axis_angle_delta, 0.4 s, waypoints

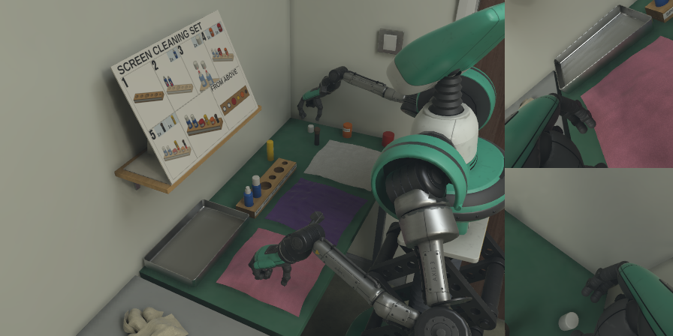R 591 -509 73, 0 1 -100, 100 -1 0, 45, tips 15 17 124, 24 77 126, 6 76 125, -10 40 66, -21 39 59. L 327 329 86, -1 -1 -100, -100 0 1, 47, tips 15 -16 124, 24 -77 125, 7 -78 125, -10 -40 66, -22 -39 60. Base. Camera -90 1070 1029, 43 -70 -57, -87 -49 -5

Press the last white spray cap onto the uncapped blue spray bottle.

right position: 0.0 -0.3 -2.0; rotation: -0.92 -0.39 0.03 0.1; gripper: 4.5; thumb: 0.0 0.0 0.0; index: 0.0 0.0 0.0; middle: 0.0 0.0 0.0; ring: 0.0 0.0 0.0; little: 0.0 0.0 -0.1
left position: 0.0 0.0 0.0; thumb: 0.0 0.0 0.0; index: 0.0 -0.1 0.0; middle: 0.0 0.0 0.0; ring: 0.0 0.0 0.0; little: 0.0 0.0 -0.1
base: 0.0 0.0 0.0
